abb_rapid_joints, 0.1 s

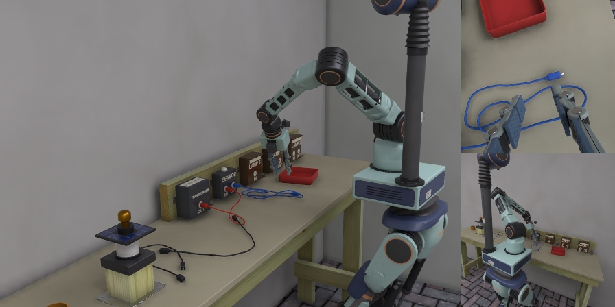R joints -76 50 -67 117 25 45 77, 446 57 125, 10 -45 -89, -98 -21 0, 41. Torso joints 375. Base. Camera -610 1681 704, 61 -75 -26, -78 -62 -3
MoveAbsJ [-76.5,50.0,-67.5,116.5,25.3,45.3,76.8], vmax, fine, tool0;
g_MoveTo 40.9;
Set_torso [374.6];
Set_base [0.0,0.0,0.0];

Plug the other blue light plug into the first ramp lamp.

MoveAbsJ [-74.5,52.3,-68.2,115.0,27.2,50.0,82.5], vmax, fine, tool0;
